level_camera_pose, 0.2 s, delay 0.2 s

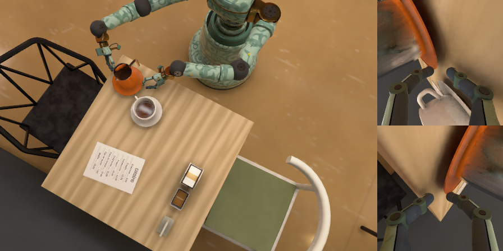R -333 1149 459, 25 49 -83, 56 -78 -29, 13, tips 0 -12 96, 0 11 97. L -185 1147 383, -82 50 -26, 56 77 -30, 13, tips 0 12 97, 0 -12 97. Camera 1169, 0 98 18, 100 0 0
R417787365525549417556422471013t500500500i500500500 L454787346418550474556577470013t500500500i500500500

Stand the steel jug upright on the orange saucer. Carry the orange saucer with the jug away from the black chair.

R418787363524550417556423469013t500499500i500501501 L451787346418550474556577470013
